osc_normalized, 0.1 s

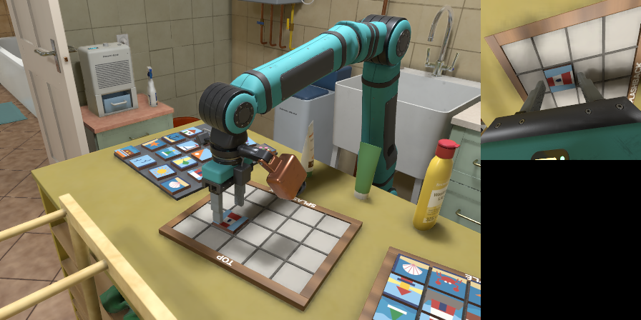R 754 4 45, -1 0 -100, -98 -19 1, 63. Camera 1180 494 507, -60 -64 -47, -73 68 1

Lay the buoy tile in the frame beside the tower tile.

[-0.023, -0.125, 0.021, 0.000, 0.001, -0.014, -0.09]
